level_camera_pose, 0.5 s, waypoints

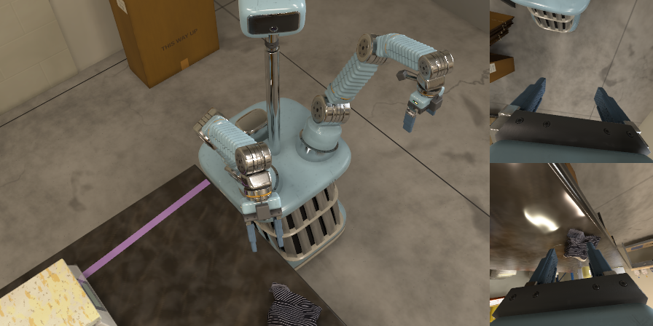R -16 1246 672, 11 77 -63, 98 0 18, 56. L 457 1304 1115, 0 100 0, 79 0 62, 94. Camera 2250, -5 80 60, 100 6 0
R496812418511577437598500518056 L614826529500600500579500562094

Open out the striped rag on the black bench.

R501825399511578439598500518055
